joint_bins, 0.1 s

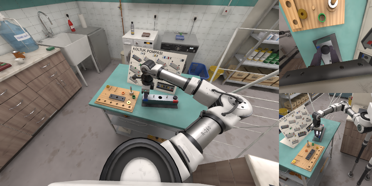R joints 64 94 -87 118 -85 90 -26, 670 -35 955, 0 0 -100, 99 -17 0, 26. Torso joints 666. Camera 248 1 1455, 66 1 -75, 2 -100 0

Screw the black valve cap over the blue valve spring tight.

129 129 127 128 129 125 173 1 128
